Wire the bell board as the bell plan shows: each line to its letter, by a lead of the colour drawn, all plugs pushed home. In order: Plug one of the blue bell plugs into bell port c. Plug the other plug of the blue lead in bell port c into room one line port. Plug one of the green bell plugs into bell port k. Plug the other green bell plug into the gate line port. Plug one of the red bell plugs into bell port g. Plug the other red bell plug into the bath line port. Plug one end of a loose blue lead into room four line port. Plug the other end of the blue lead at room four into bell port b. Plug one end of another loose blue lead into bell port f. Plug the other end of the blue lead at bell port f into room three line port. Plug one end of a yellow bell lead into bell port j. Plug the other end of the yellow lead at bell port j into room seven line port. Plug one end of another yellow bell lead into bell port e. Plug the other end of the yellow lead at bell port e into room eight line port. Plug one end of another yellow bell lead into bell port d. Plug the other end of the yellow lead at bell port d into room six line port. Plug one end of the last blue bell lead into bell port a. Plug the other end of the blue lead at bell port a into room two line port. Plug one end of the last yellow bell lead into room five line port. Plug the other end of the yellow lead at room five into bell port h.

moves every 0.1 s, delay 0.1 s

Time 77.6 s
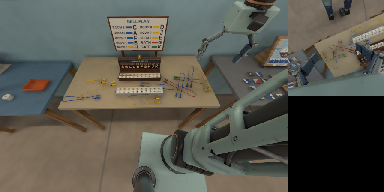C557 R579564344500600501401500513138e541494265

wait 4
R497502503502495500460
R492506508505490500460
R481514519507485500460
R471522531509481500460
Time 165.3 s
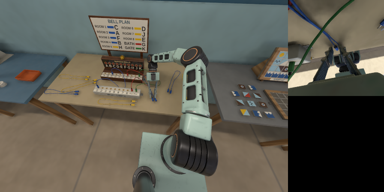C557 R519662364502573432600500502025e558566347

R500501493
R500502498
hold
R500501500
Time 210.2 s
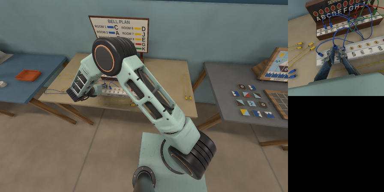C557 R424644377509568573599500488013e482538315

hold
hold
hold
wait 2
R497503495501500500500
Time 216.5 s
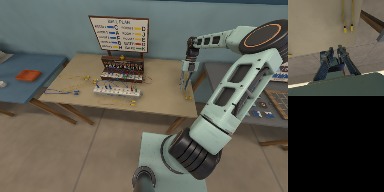C557 R577635364496586450600502496023e585534320

R532527498485499499500
R516528500488499499500
R505521501492499498500
hold
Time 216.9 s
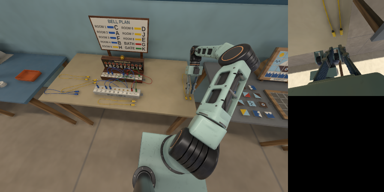C557 R589646363496574433600502496023e587555331

hold
R500500500
hold
hold
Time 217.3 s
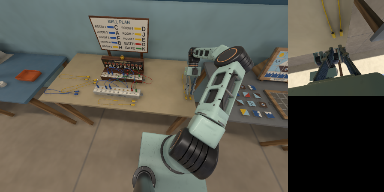C557 R589648364498573432600500496023e586558333

hold
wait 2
R501511501500499500500
R501523501500498500500
R501527501
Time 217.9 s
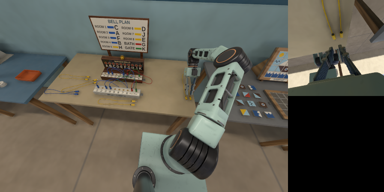C556 R590651364498573432600500497023e586559333

R501524500500499500500
R500521500
R499517500
R500510500
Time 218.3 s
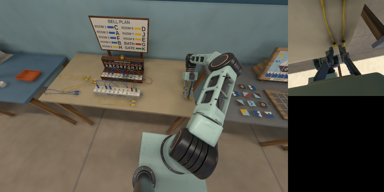C557 R590661364499573431600500499023e586566336

R500503500
hold
R500500500
hold
R500500500500500500477
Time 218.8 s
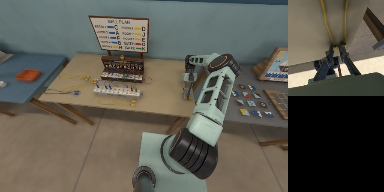C557 R590663364499573432600500499023e586567336

R500500500
hold
hold
hold
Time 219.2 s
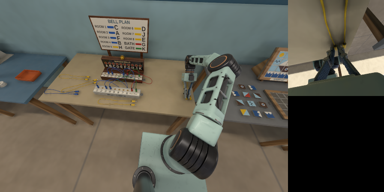C557 R590663364499573432600500499013e586567336

hold
hold
hold
R499489500
R497476501501500500500
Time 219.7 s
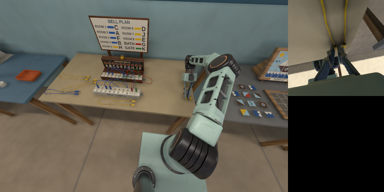C557 R590662364499573432600500499013e586567336

R490462505503500500500
R482451510504500500500
R474448514505501500500
R468450518507502500500
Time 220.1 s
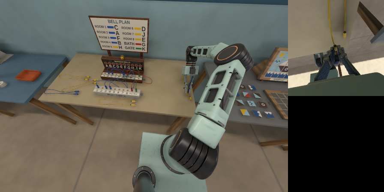C557 R584644367500577436600500499013e585556333

R462459525511502500500
R457469532515502500500
R452481536518502500500
R451491539521502500500
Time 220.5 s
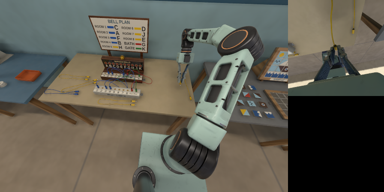C557 R567628379499588452600499496013e578541330

R450495538522502500500
R449495537523502499500
R447496535524503499500
R444497534525502499500
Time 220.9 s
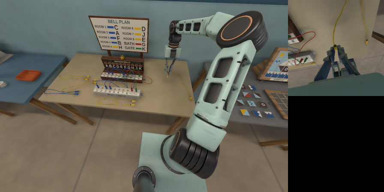C557 R544625395499598482600499493013e570532328

R444498530526502499500
R441498527527502498500
R440499522527501498500
R438500519527501498500
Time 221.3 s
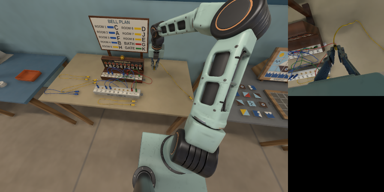C557 R519624408503598520599499490013e558523324

R438502515527501498500
R438504512527501497500
R447512509524501497500e440501497
R457523507521500498500e447513505
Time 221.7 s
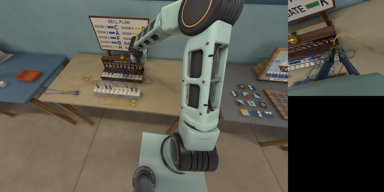C556 R492626414507583556599500488013e535516320

R475535505515500499500e461520512
R489541501510500499500e475524517
R498534495506499500500e486518514
R500522489503499500500e493510507
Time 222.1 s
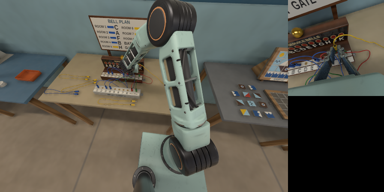C557 R483640415509570571599500488013e517524324

R500510491501500500500
hold
hold
hold
